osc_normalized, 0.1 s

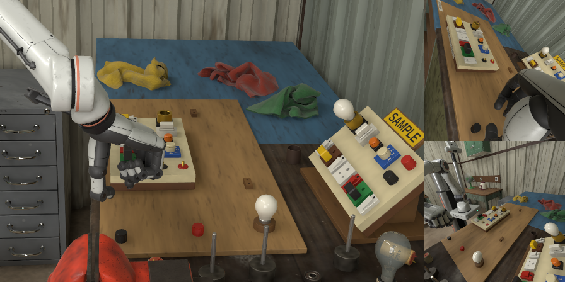R 379 -434 115, 0 0 -100, 86 51 0, 18, tips 24 39 155, 24 94 157, 9 62 105, -14 57 94, -30 56 84. Base. Camera 56 -1556 755, 37 83 -41, 92 -38 6

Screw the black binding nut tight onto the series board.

[0.000, 0.000, 0.000, 0.000, 0.000, 0.000, 0.70, 0.001, -0.019, 0.021, -0.001, 0.030, 0.033, -0.001, 0.002, 0.033, 0.000, 0.000, 0.000, 0.000, 0.000, 0.000, 0.000, 0.000, 0.000]
